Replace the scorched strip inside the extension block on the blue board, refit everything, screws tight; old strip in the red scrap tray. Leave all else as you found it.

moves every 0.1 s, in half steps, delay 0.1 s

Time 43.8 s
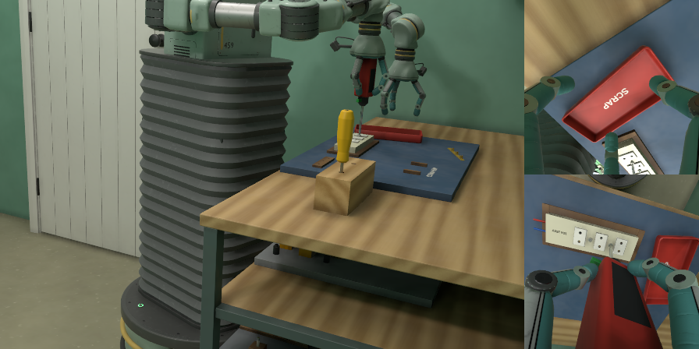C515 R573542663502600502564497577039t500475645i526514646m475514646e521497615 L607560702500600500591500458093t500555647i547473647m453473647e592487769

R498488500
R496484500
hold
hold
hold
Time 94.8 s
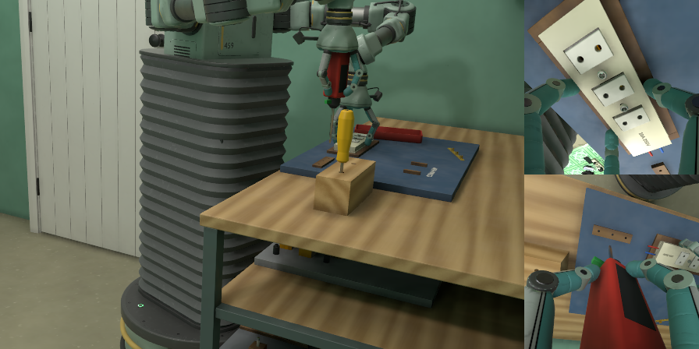C515 R545535602503600505564495577037t500477644i524513646m473511646e481489570 L566575655500600500591500458078t500548646i540476646m460477646e601493711

Lt500493500i493506501m506505501
Lt500487500i488510500m511509500
Lt500485498i487511498m513510498
Lt500482497i487511497m514511497
Li489512497m510511497
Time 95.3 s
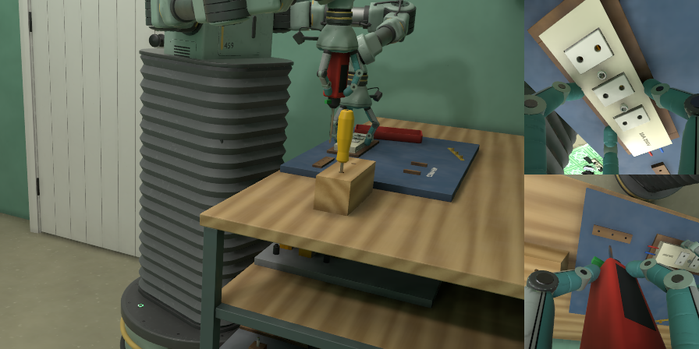C515 R545535602503600505564495577037t500477644i524513646m473511646e481489570 L566575655500600500591500458069t500547646i534478646m466478646e601493711

Lt500483497i491512497m508512497
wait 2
L498494500i492513497m507513498
L498488500
L498486500i493514497m506513497
L498486502
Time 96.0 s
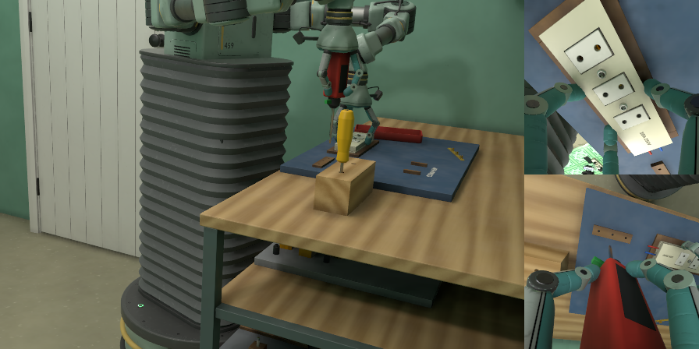C515 R545535602503600505564495577037t500477644i524513646m473511646e481489570 L566574655500600500591500458067t500547646i533479646m467479646e600493711

L498490502
Li494513497m505513497
hold
Li495514497m504513498
hold
L498496500
L498488500
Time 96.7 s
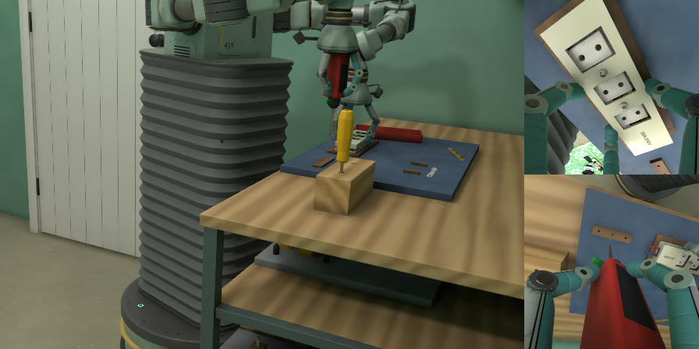C515 R545535602503600505564495577037t500477644i524513646m473511646e481489570 L566573655500600500591500458068t500549646i534480646m467480646e601492712

L498480500
L496476502
L496478502
hold
L498492500
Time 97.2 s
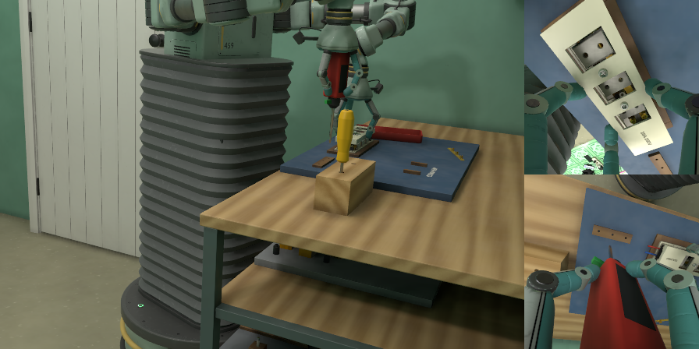C515 R545535602503600505564495577037t500477644i524513646m473511646e481489570 L566570655500600500591500458068t500549646i534480646m467480646e600490712

L498496500
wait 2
L514496499
L534496494
L561496492
L583498487
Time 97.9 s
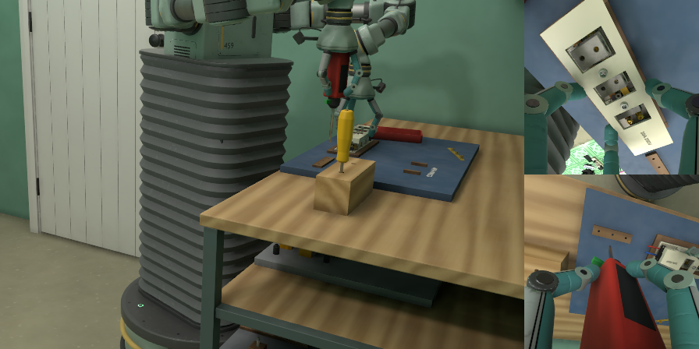C515 R545535602503600505564495577037t500477644i524513646m473511646e481489570 L568569654500600500591500458068t500549646i534480646m467480646e601489713

L605496485
L615496484500500498500
L619494484
L617496484
L603504483
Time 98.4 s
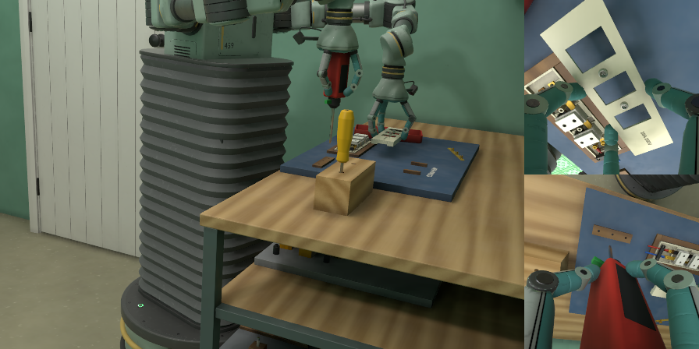C515 R545535602503600505564495577037t500477644i524513646m473511646e481489570 L589569651500600500591500458068t500549646i534480646m467480646e601488717

Ri464483477m538481475 L583518487
L550532493
L520538498e498520484
L502534500
L496524500
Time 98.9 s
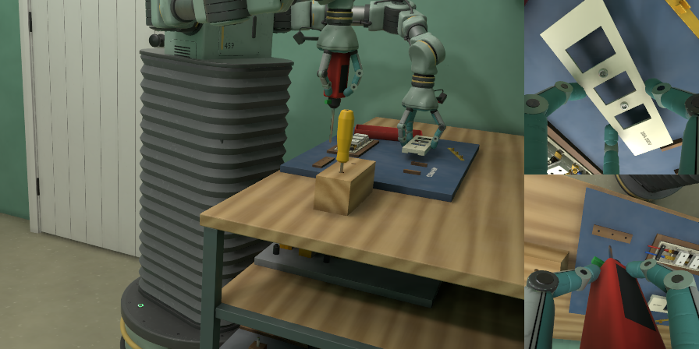C515 R545535602503600505564495577037t500477644i524513646m473511646e480489569 L609574648500600500591500458068t500549646i534480646m467480646e601492715

hold
L496502500t500486498i496509498m502509498
Lt500495500i499503500m501503500
Lt500501500i501500501m499500501
Lt500502500i502499501m498499501
Lt500503500i503499501m497499501
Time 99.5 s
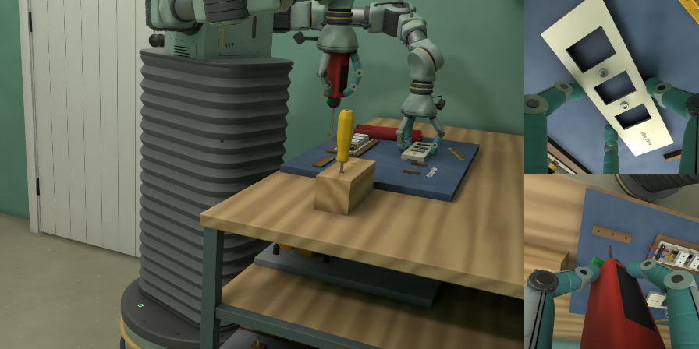C515 R545535602503600505564495577037t500477644i524513646m473511646e480489569 L609578648500600500591500458071t500551646i534479647m466479646e601493714

Lt500503500i504498500m496498500
Lt500506500i511494500m488494500
Lt500503500i514493500m485493500
Lt500499500m485493499
Lt500498500i508496499m488494499
R498496504 L498496500i503499499m495497499
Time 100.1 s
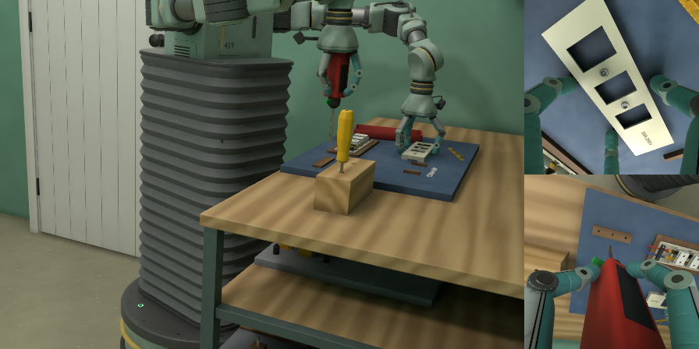C515 R545535602503600505564495577037t500477644i524513646m473511646e481489570 L609578648500600500591500458093t500556647i547473647m453473647e601493714

R504496516 L498482500i500500499m502501500
R509498531 L498464502t500495500i496502500m505502501
R520498556e541514524 L495440507t500488499i489506501m512506501
R528500578i465482476 L492428517t500490499i489506499m511506500
R534502597 L481434546t500489494i489506496m510506498
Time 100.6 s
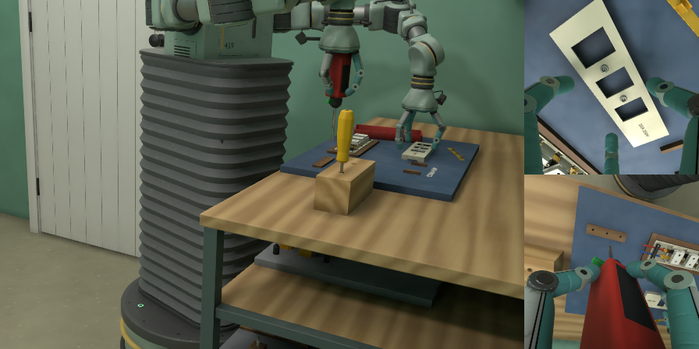C515 R546535605503600505564495577037t500477644i524513646m473511646e484490572 L609574648501600500591500458092t500552647i547473646m452472646e601490715

R539502605500500498500 L468452578t500490490i490506490m510506491
R542502610 L458470601t500488488i489507487m511507487
R542504610 L457478605t500489492i490506491m510506489
R534512597 L460482599i491505495m510506494
R526520576 L463484586i497501499m503502498
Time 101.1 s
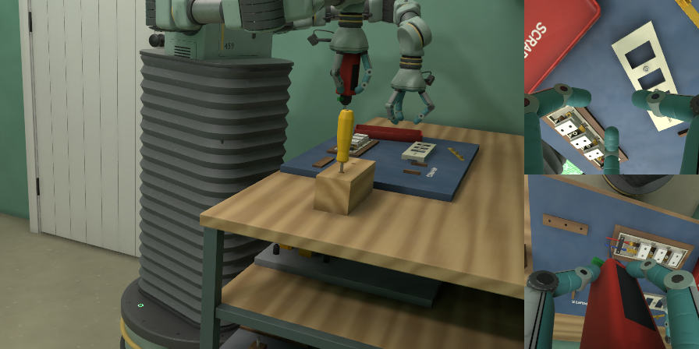C515 R556537630503600504563495577037t500477644i524513646m473511646e501492584 L602563665501600500591499458047t500531634i527484634m472484635e601484733

R515526545 L470488563i497502499m504502499
R504526518 L478490540t500498500
R498518502 L488494521t500506503i496503498m505502498
Lt500498500i499500500m502501500
L496496502
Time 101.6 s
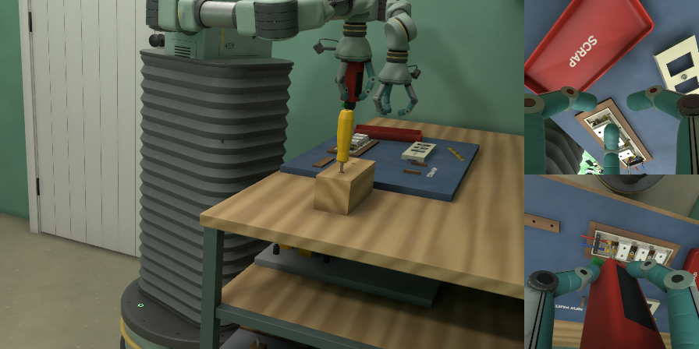C515 R560543641503600505564494577037t500477644i524513646m473511646e507496591 L597560679501600500591499458036t500527634i522488632m478487632e599484747

Lm499500501
hold
R496496500
R496502500
R496508502
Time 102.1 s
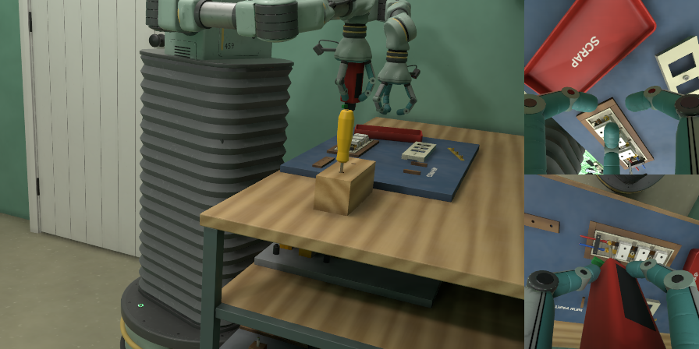C515 R560543641503600505563494577037t500477644i524513646m473511646e507497591 L597560679500600500591500458034t500525633i522487632m478488633e599484747

R496512502
R496512502
R496510502
R496512500
Ri465481477m539482475
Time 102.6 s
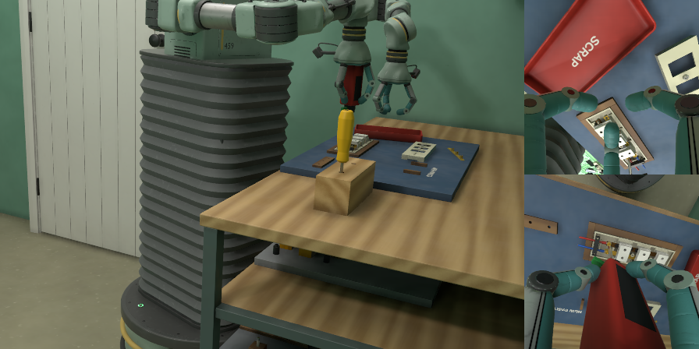C515 R560545641504600505564494577037t500477644i524513646m473511646e507498591 L597560679501600500591500458034t500525633i522487632m478488633e599484747

R498514498
hold
hold
R500512502
hold
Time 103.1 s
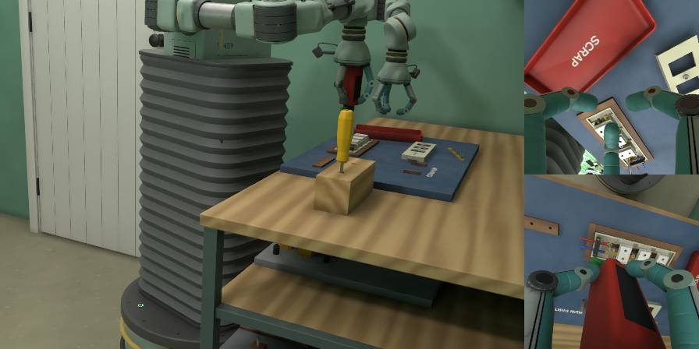C515 R560545641503600504564495577037t500477644i524512646m473511646e507498591 L597560679501600500591500458034t500525633i522487632m478488633e599484747

hold
hold
hold
hold
hold
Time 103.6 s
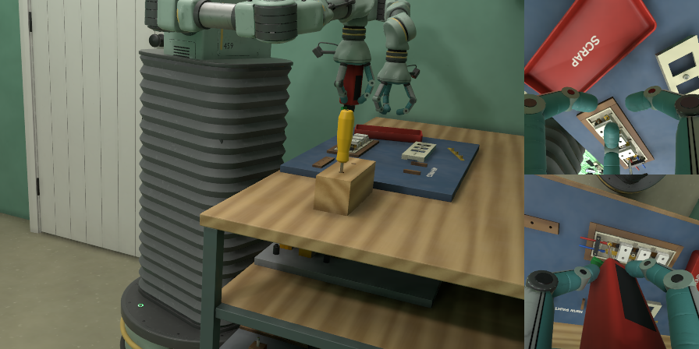C515 R560545641503600504564495577037t500477644i524512646m473511646e507497592 L597560679501600500591500458034t500525633i522487632m478488633e599484747

hold
R498506498
R498498500
R496492502
R496488500
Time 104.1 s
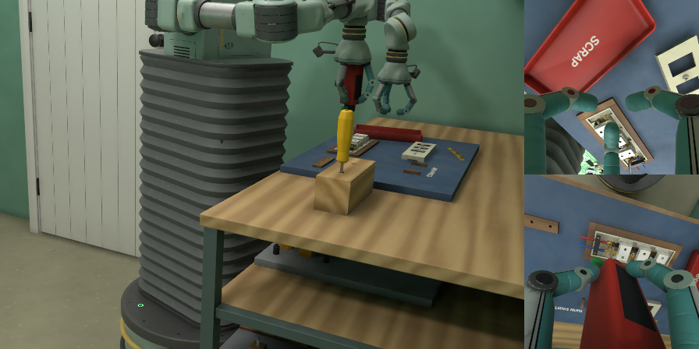C515 R560545641503600504564495577037t500477644i524512646m473511646e507497592 L597560679500600500591500458034t500525633i522487632m478488633e599484747

hold
hold
hold
R496494500
hold
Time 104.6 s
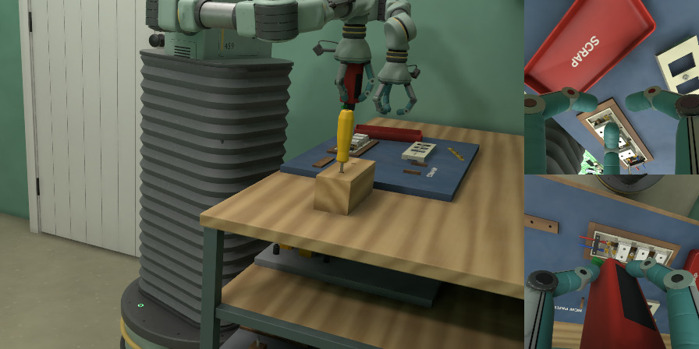C515 R560544641503600505563494577037t500477644i524512646m473511646e507497591 L597560679500600500591500458034t500525633i522487632m478488633e599484747

hold
R498500498
R498506498500498500500
R498512498
R498514500
R498514500
R498514500
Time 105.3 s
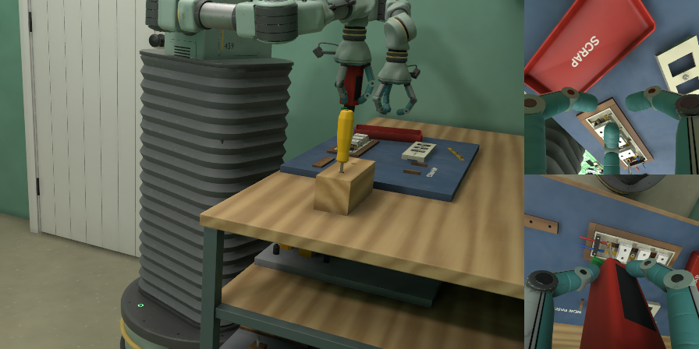C515 R560545641503600505563495578037t500477644i525512646m473511646e507498591 L597560679500600500591500458034t500525633i522487632m478488633e599484747

hold
hold
hold
hold
R498512500
